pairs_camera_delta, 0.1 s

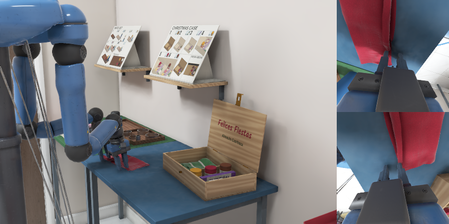R -213 254 1852, 16 94 31, 80 -30 52, 26. L -317 225 1990, 16 94 31, -81 30 -51, 26. Base. Camera 662, -1 -98 -21

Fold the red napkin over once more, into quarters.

R: position x=-12 y=-2 z=-9 rotation rx=+0.0 ry=+0.0 rz=+0.1 | L: position x=-11 y=-3 z=-9 | base forward=+0 left=+0 turn_left=+0.0
